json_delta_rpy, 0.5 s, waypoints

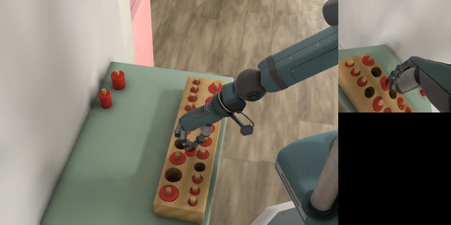R 161 440 134, 3 9 -100, 25 96 10, 4, tips 15 37 124, 24 56 126, 6 57 125. Base. Camera -516 673 1062, 64 -17 -75, -27 -96 -2

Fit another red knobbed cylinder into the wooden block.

{"arm": {"position": {"x": -29.1, "y": -19.1, "z": -23.0}, "rotation": {"roll": -0.6, "pitch": 0.4, "yaw": 2.6}, "grip": 0.00, "thumb": {"thumb_x": 1.1, "thumb_y": 12.4, "thumb_z": -4.0}, "index": {"index_x": -1.6, "index_y": -6.3, "index_z": -2.1}, "middle": {"middle_x": 0.6, "middle_y": -4.8, "middle_z": -1.9}}, "base": {"forward": -0.2, "left": 0.0, "turn_left": 0.0}}
